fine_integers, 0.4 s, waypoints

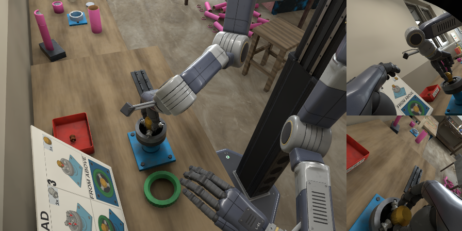R 428 -6 138, 0 0 -100, 5 -100 0, 32, tips 14 23 124, 25 70 125, 5 70 125, -11 43 56, -22 42 51. L 387 281 205, 32 -69 -65, -44 51 -74, 96, tips 15 26 114, 21 -121 115, 4 -121 116, -13 -121 112, -29 -118 92. Base. Camera 578 496 761, -26 -61 -75, -94 33 6
42787,-590,13809,31370,829,41,3196,1420,2267,12430,2464,6954,12526,539,6971,12525,-1052,4265,5557,-2211,4194,5080,38735,28134,20545,-8435,26358,-12553,9600,1492,2612,11446,2111,-12081,11505,412,-12108,11619,-1275,-12118,11232,-2864,-11755,9175,0,0,0

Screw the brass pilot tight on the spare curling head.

42777,-582,13805,30798,6003,29,4188,1426,1798,12420,2436,7445,12517,541,7545,12518,-1052,4065,6157,-2111,3994,5580,38708,28119,20528,-8436,26359,-12551,9600,1521,2631,11441,2159,-12111,11462,414,-12116,11616,-1279,-12131,11227,-2862,-11804,9217,-20,-7,-1
